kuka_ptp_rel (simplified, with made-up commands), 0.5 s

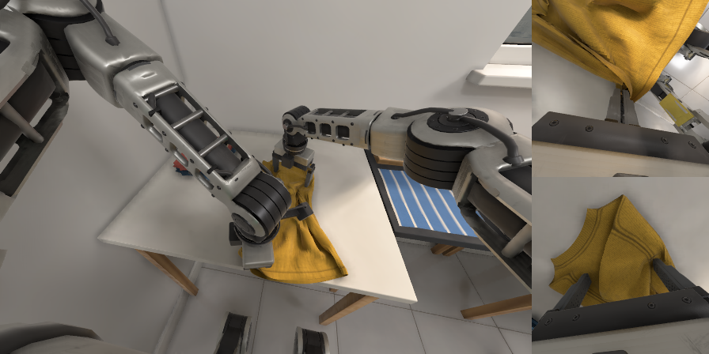R joints 89 -4 -113 46 -78 71 -105, 563 2 17, 8 -2 -100, -44 -90 -2, 110. L joints 114 12 -122 132 84 -66 42, 284 69 57, 17 13 -98, -94 -27 -20, 2. Torso joints 302. Base. Camera 120 14 438, 70 12 -70, 17 -99 0

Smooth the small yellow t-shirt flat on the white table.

L: PTP_REL {A1 -1.37, A2 -8.05, A3 0.73, A4 -0.95, A5 -4.18, A6 -2.05, A7 3.59}
L: GRIP(0.0)
